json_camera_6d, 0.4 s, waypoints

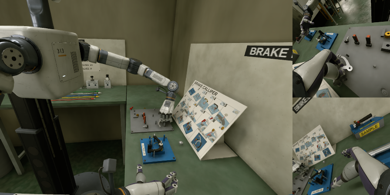R 32 247 432, 24 1 97, 96 12 -24, 96, tips 15 -12 123, 21 106 124, 4 106 125, -13 107 122, -28 104 102. L 113 148 846, 1 88 47, 48 -42 77, 0, tips 15 -36 124, 16 -57 125, 7 -44 68, -10 -40 61, -21 -40 55. Base. Camera 474, 2 -93 -37
{"right": {"position": [0.032, 0.247, 0.432], "rotation": [0.118, -0.993, -0.022, 0.963, 0.119, -0.242], "gripper": 0.096, "thumb": [0.015, -0.012, 0.123], "index": [0.021, 0.106, 0.124], "middle": [0.004, 0.106, 0.125], "ring": [-0.013, 0.107, 0.122], "little": [-0.028, 0.104, 0.102]}, "left": {"position": [0.113, 0.148, 0.846], "rotation": [-0.879, -0.219, 0.424, 0.478, -0.420, 0.772], "gripper": 0.000, "thumb": [0.015, -0.036, 0.124], "index": [0.016, -0.057, 0.125], "middle": [0.007, -0.044, 0.068], "ring": [-0.010, -0.040, 0.061], "little": [-0.021, -0.040, 0.055]}, "base": [0.000, 0.000, 0.000]}

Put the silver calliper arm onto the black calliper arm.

{"right": {"position": [0.032, 0.247, 0.432], "rotation": [0.118, -0.993, -0.022, 0.963, 0.119, -0.242], "gripper": 0.096, "thumb": [0.015, -0.012, 0.123], "index": [0.021, 0.106, 0.124], "middle": [0.004, 0.106, 0.125], "ring": [-0.013, 0.107, 0.122], "little": [-0.028, 0.104, 0.102]}, "left": {"position": [0.113, 0.135, 0.840], "rotation": [-0.887, -0.210, 0.412, 0.462, -0.417, 0.783], "gripper": 0.000, "thumb": [0.017, -0.047, 0.120], "index": [0.018, -0.045, 0.121], "middle": [0.007, -0.044, 0.065], "ring": [-0.010, -0.041, 0.058], "little": [-0.021, -0.041, 0.052]}, "base": [0.000, 0.000, 0.000]}
